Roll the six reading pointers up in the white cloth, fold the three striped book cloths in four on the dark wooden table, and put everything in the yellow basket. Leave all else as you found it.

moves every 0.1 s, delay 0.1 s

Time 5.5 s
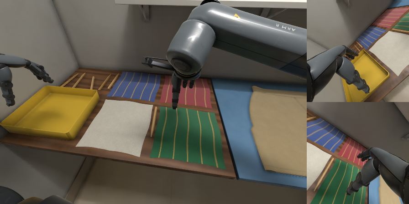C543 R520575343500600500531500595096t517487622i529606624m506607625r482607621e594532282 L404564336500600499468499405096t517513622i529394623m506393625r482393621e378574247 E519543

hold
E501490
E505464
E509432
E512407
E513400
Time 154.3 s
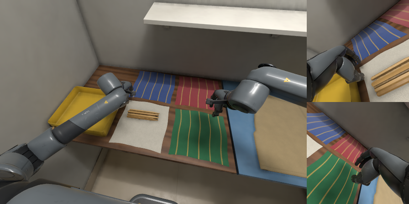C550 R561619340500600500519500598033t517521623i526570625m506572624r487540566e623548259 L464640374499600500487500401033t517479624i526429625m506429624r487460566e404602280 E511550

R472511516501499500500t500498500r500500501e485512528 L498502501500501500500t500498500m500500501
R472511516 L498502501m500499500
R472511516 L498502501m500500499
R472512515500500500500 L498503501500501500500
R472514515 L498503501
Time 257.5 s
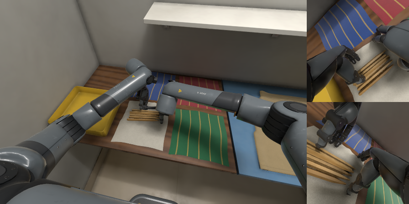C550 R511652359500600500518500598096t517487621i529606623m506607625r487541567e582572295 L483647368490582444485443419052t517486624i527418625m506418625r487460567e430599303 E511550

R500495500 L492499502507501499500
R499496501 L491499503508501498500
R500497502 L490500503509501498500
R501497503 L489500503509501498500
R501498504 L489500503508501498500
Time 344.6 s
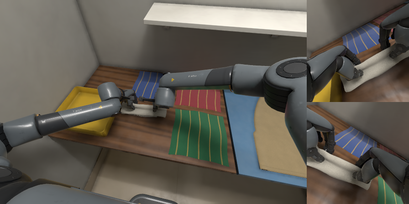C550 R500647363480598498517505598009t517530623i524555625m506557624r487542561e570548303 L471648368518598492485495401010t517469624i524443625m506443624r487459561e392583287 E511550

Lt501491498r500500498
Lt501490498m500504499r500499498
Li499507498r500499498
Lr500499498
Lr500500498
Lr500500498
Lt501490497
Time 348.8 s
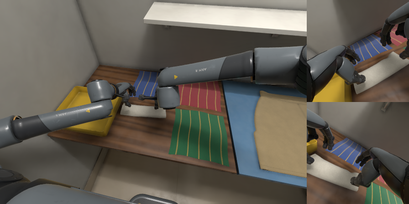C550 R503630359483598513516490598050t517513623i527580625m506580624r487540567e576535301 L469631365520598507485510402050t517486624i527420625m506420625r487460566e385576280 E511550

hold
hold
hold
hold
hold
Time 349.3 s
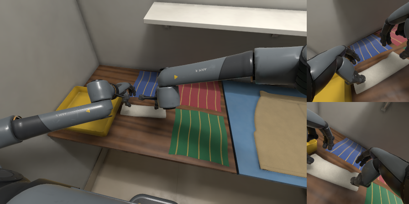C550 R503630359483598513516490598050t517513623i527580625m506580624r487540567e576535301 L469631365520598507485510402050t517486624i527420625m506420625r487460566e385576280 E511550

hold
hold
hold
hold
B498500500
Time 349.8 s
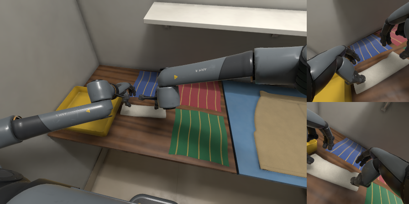C550 R503630359483598513516490598050t517513623i527580625m506580624r487540567e576535301 L469631365520598507485510402050t517486624i527420625m506420625r487460566e385576280 E511550

B488500500
R500499499501500500500 B472500500
L500497496501500500500 B459500500
B453500501
L499496494 B457500501
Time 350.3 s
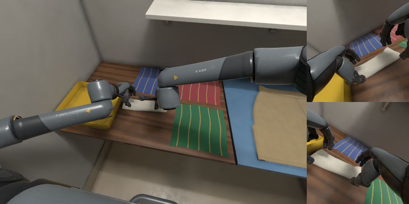C550 R503630358483598513516490598050t517513623i527580625m506580624r487540567e576535302 L469632364520598507485510402050t517486624i527420625m506420625r487460566e386576281 E511550

B468500500
B485500500
hold
hold
hold
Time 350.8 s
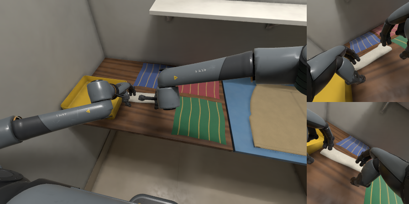C550 R503630359483598513516489598050t517513623i527580625m506580624r487540567e576535300 L469632365520598507485510402050t517486624i527420625m506420625r487460566e385576279 E511550

hold
hold
hold
hold
hold
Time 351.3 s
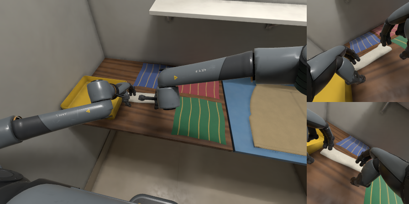C550 R503630359483598513516489598050t517513623i527580625m506580624r487540567e576535301 L469631365520598507485511402050t517486624i527420625m506420625r487460566e385576280 E511550

hold
R505497498499499499500t500502500i500499500m500499500 L500498498t500498500i500501500m500501500
R512496497t500506500i499493500m500494500 L501496498501500501500t500494500i499507500m500505500
R521494497497498498500i499490500m500490500 L501494498501500502500i499510500
R527492495495496497500i500495500m500495500 L502491497501501502500i500505500m500505500
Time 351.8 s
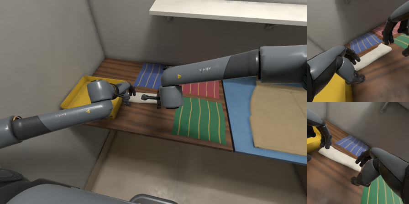C550 R507629358484598512514490598043t517517623i526577625m506577624r487540567e578534300 L469630364519598508485511402044t517483624i526423625m506423625r487460566e385576280 E511550

R532490494495496496500t500504500i500496500m500495500 L502490496501501503500t500496500i500504500m500505500
R534490493495496496500i500498500m500498500 L502490495501501503500t500496500i500502500m500505500
R534489494494496496500t500503500 L501490495501500503500t500496500
R534490494494496496500t501500500 L501489496501500503500i500502500
R534489495494495496500t500504500i500497500m500497500r500500499 L501489496501501503500t500494499i500504499m500503499r500500498
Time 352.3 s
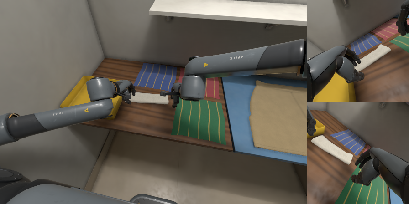C550 R525623355491600501507499600032t517522623i526570625m506570624r487540567e590526293 L470625362514598510484512402031t517477624i526430625m506430625r487460566e385574281 E511550

R533490494494495496500t500499500i500499500m500500501r500500501 L501490496501501502500t500499500i500501500m500501500r500500501
R533490494495496496500t500504500i500498500m500498500r500500499 L502490496501501502500i500499500m500499500r500500501
R530491494495497496500t500501500i500501500m500501500r500500501 L502491496501501503500
R523493496496497497500 L501493497m500499500
R515496498497498498500 L500496498501500501500t500501500
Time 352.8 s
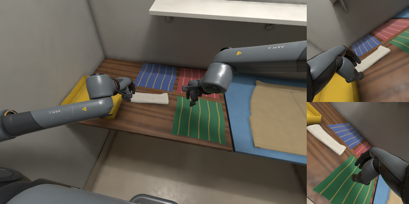C550 R542618352499600492499508600028t517524623i526569625m506569625r487540567e600521283 L470619361510599512481513403029t517476624i526430625m506430624r487460567e384571282 E511550

R507498499i500501500m500501500e501496497
hold
hold
hold
hold
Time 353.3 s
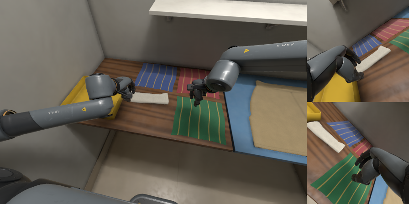C550 R545617351500599490498510599029t517524623i526570625m506570625r487540567e602520281 L470619360510599512482514403030t517477624i526430625m506430624r487460567e384571282 E511550

R500500499500501501500
R496501498499502504500
R491501496498505507500
R487501494497508511500
R483501492497511516500
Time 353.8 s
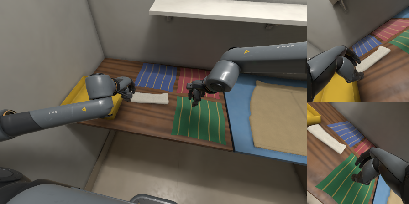C550 R542618350492599488503512599029t517524623i526570625m506570625r487540567e603521281 L470619360510599512481514403030t517477624i526430625m506430624r487460567e384571282 E511550

R480500491495514520500
R477498490493517523500e507508496
R475496491492521526500
R473493491490524529500
R473488492488526532500
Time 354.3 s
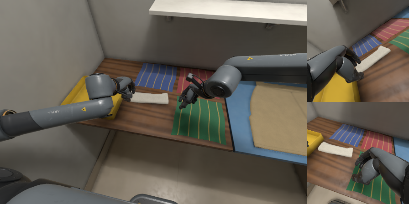C550 R528616345449585486526530592029t517524623i526570625m506570625r487540567e606525279 L470619360510599512482514403030t517477624i526430625m506430624r487460567e384571282 E511550

R476484495486529534500
R480482497484531536500
R484479500481534538500
R489477503478536540500
R496476507476537542500
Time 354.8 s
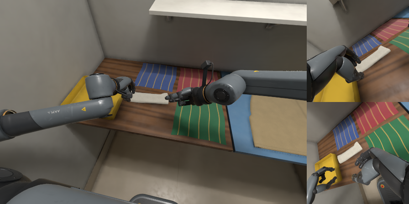C550 R515604344407533513535577554029t517524623i526570625m506570625r487540567e612532274 L470619360510599512481514403030t517477624i526430625m506430624r487460567e384571282 E511550

R504477510474538542500
R512479510472538544500
R518483511470538545500
R525488511470539545500
R530493510469539546500e511514481
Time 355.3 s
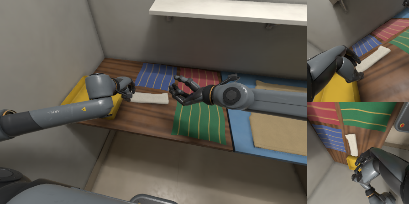C550 R521591353434487574476597496029t517524623i526570625m506570625r487540567e619539266 L470619360510599512481514403030t517477624i526430625m506430624r487460567e384571282 E511550

R534498507470538547500e511513479
R536503504471537547500
R538507501471538547500
R538510498473537546500e507507480
R537514494475536544500e505505481
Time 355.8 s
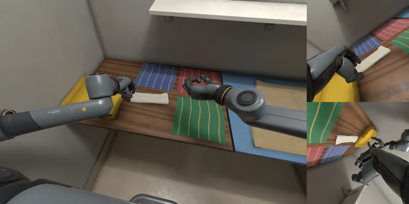C550 R543593356505515599407536500029t517524623i526570625m506570625r487540567e624546255 L470619360510599512481514403030t517477624i526430625m506430624r487460567e384571282 E511550

R535516491478535543500e504506481
R533517489480535541500e505504481
R531517487482534538500e503502483
R529517486484533536500e503502483
R526517485486532533500e503499485
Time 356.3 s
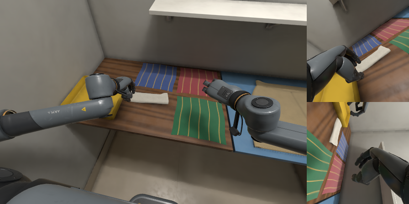C550 R563604350530567567423476559029t517524623i526570625m506570625r487540567e627547245 L470619360510599512482514403030t517477624i526430625m506430624r487460567e384571282 E511550

R524516484488531530500e502500486
R522515485490529526500e502499488
R519514485491526523500
R516512486493523519500
R514511487494521516500
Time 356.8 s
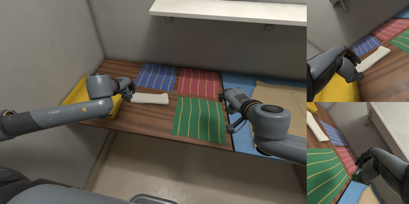C550 R574613341516592536481467592029t517524623i526570625m506570625r487540567e628547237 L470619360510599512481514403030t517477624i526430625m506430624r487460567e384571282 E511550

R512508489495518513500
R510507490496515511500
R507505492498512508500
R505504495499508505500
R503502497499504502500
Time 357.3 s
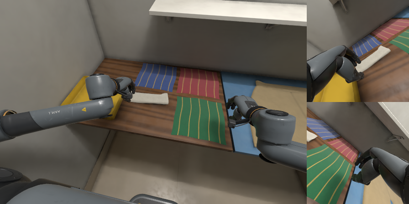C550 R579618335505596526516473595029t517524623i526570625m506570625r487540567e628546234 L470619360510599512481514403030t517477624i526430625m506430624r487460567e384571282 E511550

hold
hold
hold
R499502500e500504500 L500502500e500501501
R500509500e500510500 L500509500e500508501
R500517500e500517500 L500517500e500517501
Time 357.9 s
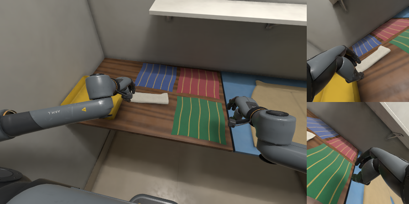C550 R580618335505597526518474595029t517524623i526570625m506570625r487540567e628546234 L470619360510599512482514403030t517477624i526430625m506430624r487460567e384570282 E511550

R500523500e500522500 L500523500e500523500
R500527500e500526500 L500526500e501525500
R500527500e500526501 L500527500e501525500
R500525500e500524501 L500525500e501524500
R500521500e500521500 L500521500e500522500
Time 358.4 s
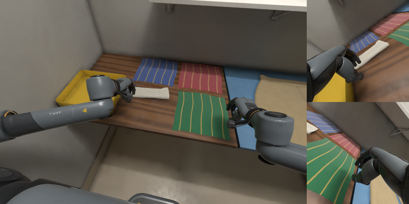C550 R580619335505597525518474595029t517524623i526570625m506570625r487540567e628546234 L470620360509599512481514403030t517477624i526430625m506430624r487460567e384570282 E511550

R500516500e500518498 L500516500e500519501
R500508500e500511498 L500509500e499511501
Le500503501
hold
hold
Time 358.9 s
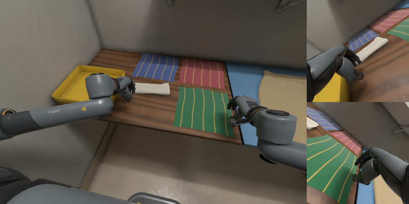C550 R580617335505597526518474595029t517524623i526570625m506570625r487540567e628546233 L470619360510599513482514403030t517477624i526430625m506430624r487460567e384570282 E511550

hold
R500501499t500498500i500501500m500501500 L502500498t500501500i500499500m500499500
R500501498501500500500t500493500i501507500m500507500 L505499496501500500500t500507500i501493500m500493500
R499500496502500500500t500487500i501512500m500512500 L508499494502500500500t500512500i501488500m500488500
R499500494502500500500t500483500i502516500m500516500 L510499492502500500500t500517500i502484500m500484500
R499501493502500500500t500482500i502517500m500518500 L513499490503499500500t500518500i502483500m500483500
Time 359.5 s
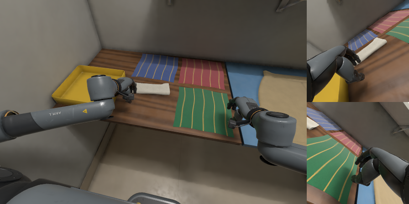C550 R580618333505596527518472594046t517515623i526579625m506579625r487540567e628546232 L473619359509599514481516403047t517484624i526421625m506421624r487460567e385573282 E511550

R499501492503500499500t500481500i502518500m500518500 L516499489504499500500t500519500i501484500m500482500
R499501491504500499500t500482499i501515500m500518500 L518499487505500501500t500518499i502483500m500482500
R499501490504500499500t500486498i501511499m500514499 L520500485505500501500t500514498i501486499m500485500
R498502490504500499500i501507498 L521500484505499500500
R498502490505500500500m500504500 L522499484505499500500
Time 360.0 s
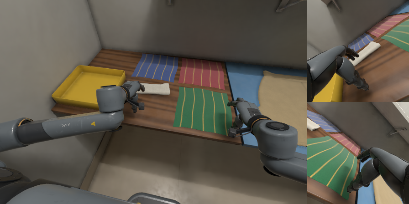C550 R579618329507594533518467593096t517490623i529602625m506603625r487540567e628545229 L481618353508597522482523404096t517509623i529397624m506397625r487460567e389580283 E511550

R498502491505500500500 L522499485505500501500
R499502491504500499500 L521500485505500501500
R499502491504500499500i500501500 L521501485505499500500
R498502491504500499500 L521500485505499500500
R498503492504500499500 L520500486506500500500e517514506
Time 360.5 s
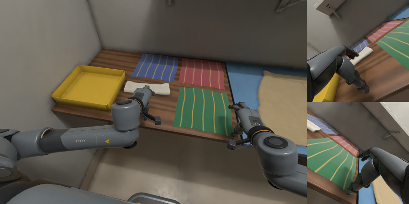C550 R578619325508591541517458589096t517487622i529606623m506607625r487540567e628545226 L493618344507595531483532407096t517513622i529396624m506393625r487460567e397591286 E511550

R499503492505500499500 L520501486506500500500e517513506
R499504492505499499500 L520503486506500499500e518514503
R499505492505499499500 L520503486506500499500e518514501
R499506492505500499500 L519505486506500499500e518514500
R499505493505500499500 L519507486507499498500e518513499
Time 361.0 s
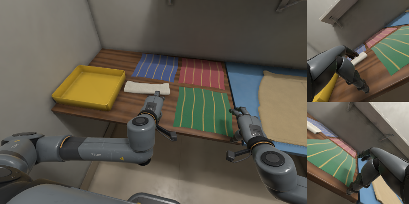C550 R578620320509587549516450585096t517487622i529607623m506607625r487540567e628546224 L505618337508590542483543411096t517513622i529396624m506393625r487460567e407599288 E511550

R499506493505500499500 L519508487507500498500
R499507494505500499500 L519509487507500499500
R499507494504500499500 L519510487507500499500
R499507494504500500500 L518510487506500498500
R499507494504500500500 L516510489505500498500
